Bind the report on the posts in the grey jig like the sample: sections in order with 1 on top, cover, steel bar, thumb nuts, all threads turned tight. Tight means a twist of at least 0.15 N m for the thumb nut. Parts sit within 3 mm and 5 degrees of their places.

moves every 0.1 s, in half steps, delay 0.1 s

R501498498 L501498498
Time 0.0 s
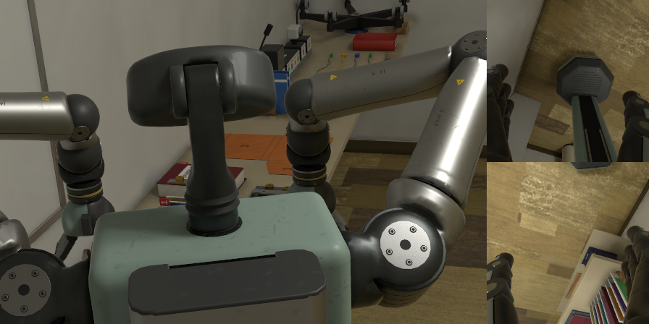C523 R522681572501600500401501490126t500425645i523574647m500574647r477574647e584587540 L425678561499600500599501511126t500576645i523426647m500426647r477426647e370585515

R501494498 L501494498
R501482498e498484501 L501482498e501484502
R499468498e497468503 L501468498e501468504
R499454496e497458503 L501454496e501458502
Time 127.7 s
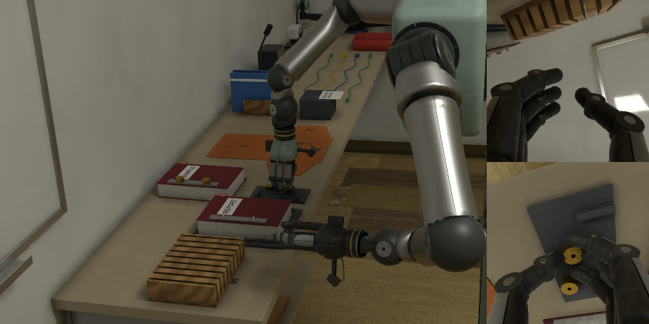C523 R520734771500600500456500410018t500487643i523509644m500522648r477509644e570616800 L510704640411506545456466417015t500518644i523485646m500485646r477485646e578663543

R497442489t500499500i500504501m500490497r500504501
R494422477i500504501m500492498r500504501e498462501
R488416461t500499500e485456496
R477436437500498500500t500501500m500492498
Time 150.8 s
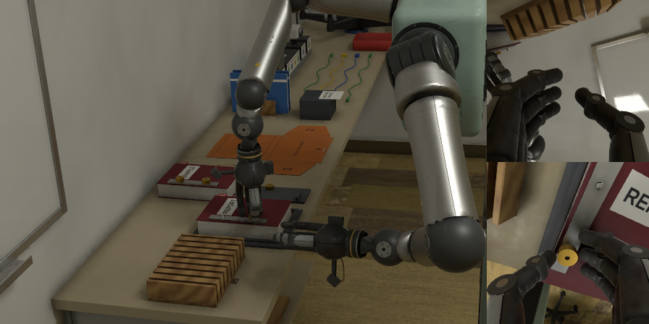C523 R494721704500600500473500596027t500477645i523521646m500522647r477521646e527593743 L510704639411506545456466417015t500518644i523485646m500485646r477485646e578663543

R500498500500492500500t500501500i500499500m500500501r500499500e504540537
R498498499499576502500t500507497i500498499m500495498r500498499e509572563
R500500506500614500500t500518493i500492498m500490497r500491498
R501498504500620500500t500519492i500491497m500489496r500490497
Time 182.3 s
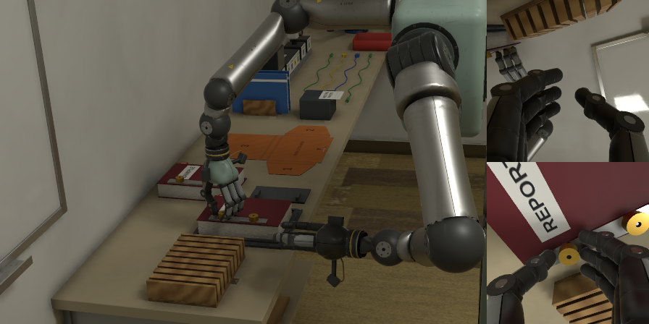C523 R475721710500600500583500445027t500477645i523521646m500522647r477522647e526605744 L510704639411506545456466417015t500518644i523485646m500485646r477485646e578663543

R502498501499384502500
R502498501499384502500e498488487
R504498501499388502500e500504500
R503498503499388502500e500506500
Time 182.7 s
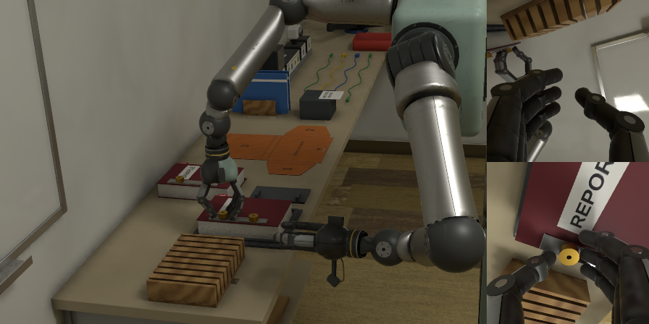C523 R475721709501600500596500528027t500477645i523521646m500522647r477522647e525600740 L510704639411506545456466417015t500518644i523485646m500485646r477485646e578663543

R501498502499388502500e500506500
R502498501499386502500e499502502
R504500501499384502500e499502496
R502498501499386502500e499502496
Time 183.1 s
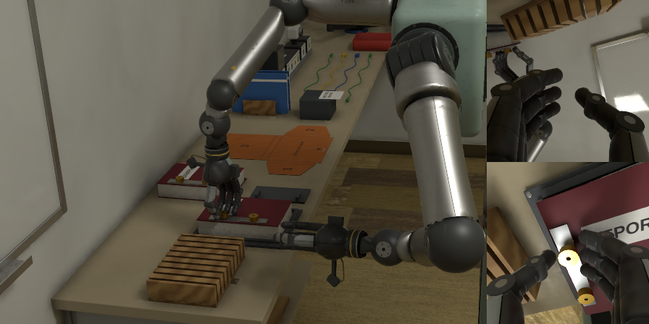C523 R475721710501600500543500590027t500477645i523521646m500522647r477522647e525601741 L510704639411506545456466417015t500518644i523485646m500485646r477485646e578663543

R502498501499388502500t500503500i500497500m500495499r500497500e499498496
R502498501499384502500t500504500i500496500r500495500
R502498501499434502500t500504500e499500496
R502498501500530500500i500499500m500499500r500499500e502530523
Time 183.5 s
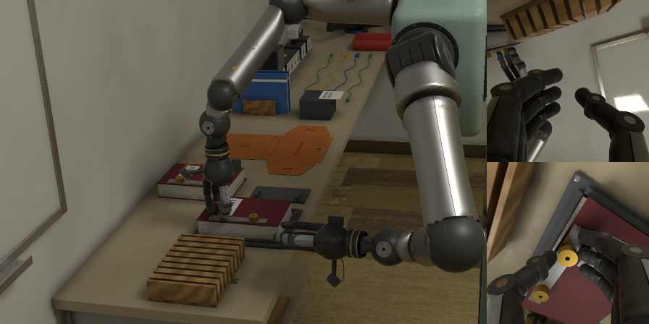C523 R475721710500600500459500591023t500479645i523519646m500519646r477520647e525599739 L510704639411506545456466417015t500518644i523485646m500485646r477485646e578663543

R503500503500598500500t500512496i500495498m500493498r500495498
R503500505500618500500t500520491i500490496m500488496r500490496
R503498503501618498500t500522490i500489496m500486495r500489496
R503498503501620498500t500519491m500485495
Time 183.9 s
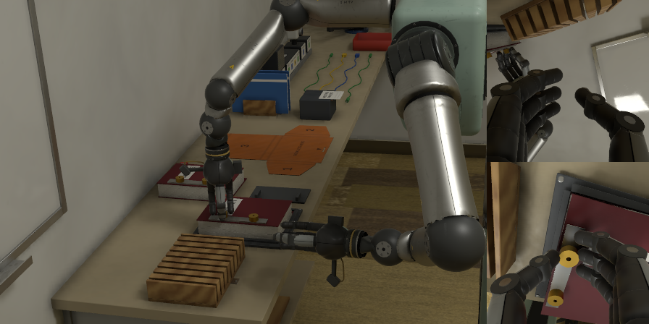C523 R475721709500600500507501600018t500483644i523514645m500519646r477514645e526605744 L510704639411506545456466417015t500518644i523485646m500485646r477485646e578663544

R505498504501618498500t500516494i500497500r500497500
R507498504499618498500t500512495i500501501m500487497r500500501
R508498502498620499500t500509497i500503502m500489497r500503502
R506498500500618500500t500506498i500504502m500490498r500504502
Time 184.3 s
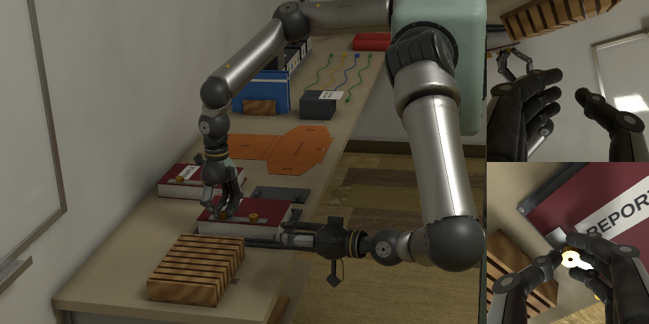C523 R475721710500600500582500557018t500485644i523508643m500520647r477507643e527613748 L510704639411506545456466417015t500518644i523485646m500485646r477485646e578663544

R506498500501618498500t500504499i500505502m500492498r500505502
R504498499499620498500t500502499m500493498r500505501
R502498499498618499500t500501499i500504501m500494498r500504501
R502500499500618500500i500503501r500503501
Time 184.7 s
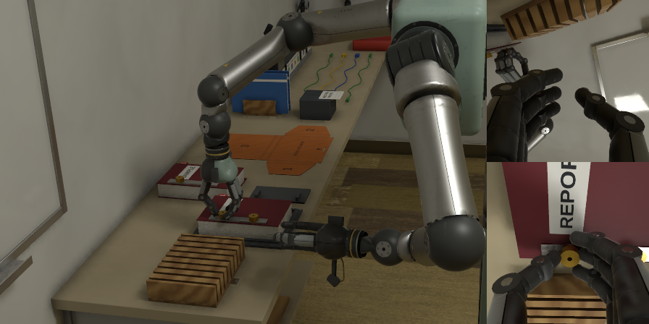C523 R475721710500600500596500471019t500483645i523512645m500519647r477512645e529620750 L510704639411506545456466417015t500518644i523485646m500485646r477485646e578663544

R501500498501620498500t500501500i500503501m500495499r500502501
R499498498501618498500t500503499i500501500m500493498r500501500e504518495
R498498499500618500500t500505498i500499499m500491497r500499499
R500498500500616500500e502508501
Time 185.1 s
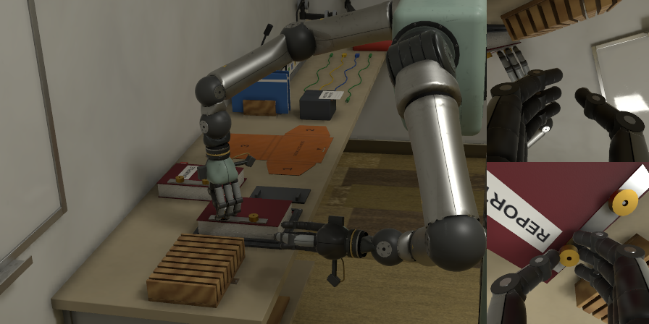C523 R476721710500600500538500408020t500482645i523515646m500519647r477515646e530626751 L510704639411506545456466417015t500518644i523485646m500485646r477485646e578663543

R502498501500614500500m500492498e502500501
R502498501500612500500t500507498i500498500m500492498r500498500e499498498
R502498501498612499500t500510497i500497500m500490497r500497499e497500497
R502498501498612499500e498498499
